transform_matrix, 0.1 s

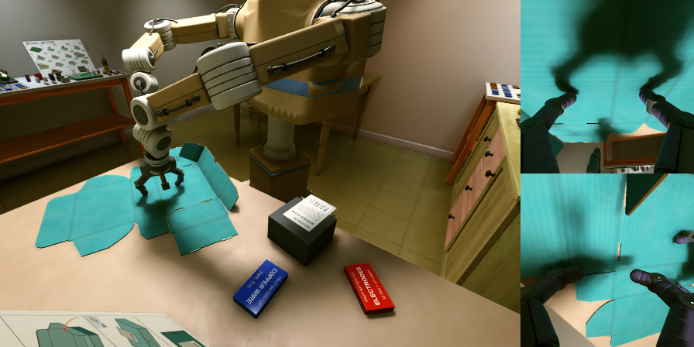R 416 -149 51, 6 28 -96, 1 96 28, 54, tips 0 -36 134, 0 35 135. L 441 3 18, 2 -44 -90, 100 3 0, 80, tips 0 49 146, 0 -47 145. Base. Camera 485 678 465, -43 -72 -54, -87 50 2
right matrix: -0.998 0.008 0.064 0.416 0.025 0.959 0.282 -0.149 -0.059 0.283 -0.957 0.051; gripper: 0.054; thumb: 0.000 -0.036 0.134; index: 0.000 0.035 0.135
left matrix: -0.029 0.999 0.017 0.441 0.899 0.033 -0.436 0.003 -0.436 0.003 -0.900 0.018; gripper: 0.080; thumb: 0.000 0.049 0.146; index: 0.000 -0.047 0.145
base: 0.000 0.000 0.000

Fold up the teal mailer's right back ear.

right matrix: -0.997 0.014 0.073 0.458 0.026 0.985 0.170 -0.163 -0.069 0.172 -0.983 0.033; thumb: 0.000 -0.036 0.135; index: 0.000 0.034 0.135
left matrix: -0.029 0.999 0.012 0.439 0.905 0.032 -0.425 0.005 -0.425 -0.002 -0.905 0.007; gripper: 0.087; thumb: 0.000 0.052 0.146; index: 0.000 -0.051 0.146
